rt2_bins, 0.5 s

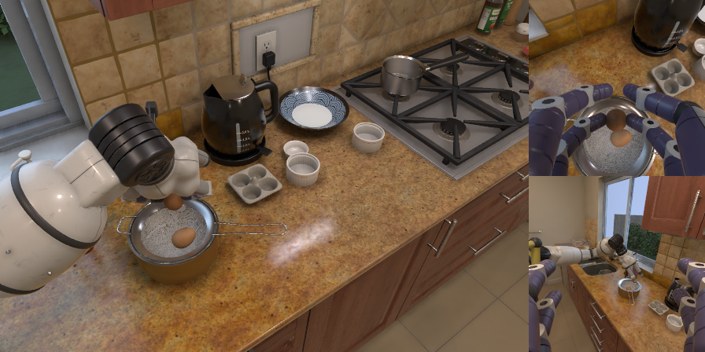R 584 -119 495, -11 99 -7, 99 11 9, 202, tips 29 -117 235, 29 116 235, -29 116 235, -29 -116 235. L 705 533 172, 58 13 -81, 23 -97 1, 15, tips 30 22 232, 29 -19 231, -29 -29 234, -29 28 234. Camera 111 263 812, 70 8 -70, 13 -99 1

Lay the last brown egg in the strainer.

0 128 128 128 128 128 128 0 128 128 128 128 128 128 128 128 128 128 128 128 125 132 123 128 128 132 236 128 128 128 128 128 128 128 128 128 128 128 128
